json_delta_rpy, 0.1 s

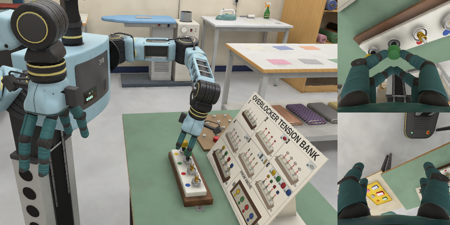R 260 -398 348, 0 0 -100, 0 100 0, 112, tips 19 -66 131, 19 66 131, -19 66 131, -19 -66 131. L 404 62 100, -26 -1 -97, 4 -100 0, 18, tips 19 17 130, 19 -17 131, -19 -5 127, -19 6 127. Base. Camera 578 -807 660, -23 87 -44, 96 28 5

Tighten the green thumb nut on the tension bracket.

{"left": {"position": {"x": 1.8, "y": 3.1, "z": 0.0}, "rotation": {"roll": 0.0, "pitch": 0.0, "yaw": -11.8}, "grip": 0.03}}
